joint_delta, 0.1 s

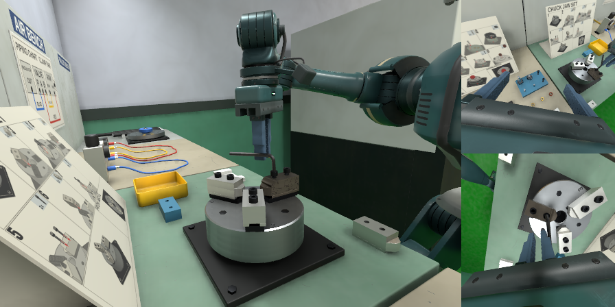R joints 103 24 -87 87 -78 98 -73, 478 -77 153, 0 1 -100, 67 74 1, 12. L joints 55 79 -2 127 -87 89 17, 393 318 318, 76 -25 -60, -40 -91 -13, 110. Torso joints 318. Base. Camera 624 343 263, -19 -95 -24, -98 21 -6

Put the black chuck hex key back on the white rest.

R512529523527502486506500 L502499499500500501500500 B500500500
